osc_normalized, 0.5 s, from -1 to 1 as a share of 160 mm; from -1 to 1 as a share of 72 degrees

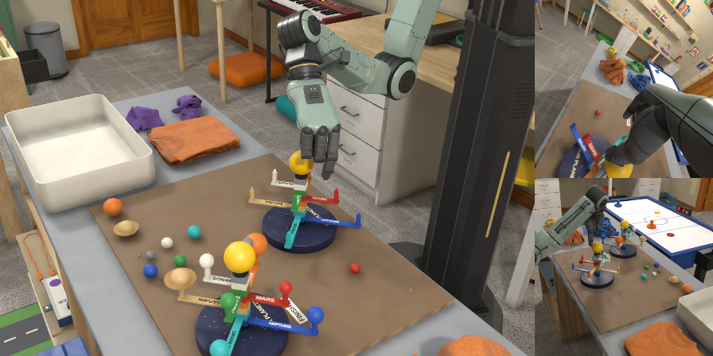R 436 332 977, 0 -1 -100, -6 100 -1, 46, tips 23 9 149, 19 96 149, 8 52 89, -13 48 79. Base. Camera 691 1274 1543, -13 -84 -53, -99 16 0

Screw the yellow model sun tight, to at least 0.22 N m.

[0.281, -0.051, -0.001, 0.000, 0.000, 0.000, 0.37, -0.020, 0.019, -0.007, 0.000, 0.000, 0.000, 0.000, 0.000, 0.000, 0.000, 0.000, 0.000, 0.000, 0.000, 0.000]
